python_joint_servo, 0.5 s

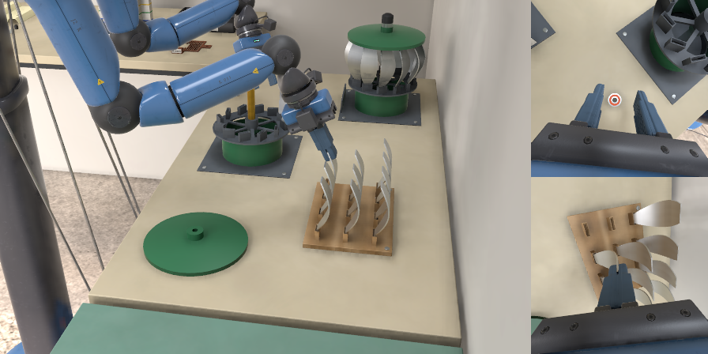R joints -13 11 98 -11 -85 114, 581 -139 134, 43 -9 -90, 88 -19 44, 1. L joints 32 5 98 31 -103 95, 461 325 102, 25 -44 -86, -87 -50 1, 46. Torso joints 803. Base. Camera 424 -1307 750, 2 87 -50, 100 -3 -1
right.servo_j([-0.235, 0.185, 1.713, -0.188, -1.479, 1.997])
right.gripper.move(0.001)
left.servo_j([0.566, 0.088, 1.715, 0.541, -1.799, 1.652])
left.gripper.move(0.046)
torso.move(0.803)
base.move(0.000, 0.000, 0.000)

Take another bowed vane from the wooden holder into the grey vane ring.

right.servo_j([-0.289, 0.209, 1.824, -0.213, -1.617, 2.009])
right.gripper.move(0.000)
left.servo_j([0.567, 0.088, 1.715, 0.542, -1.799, 1.651])
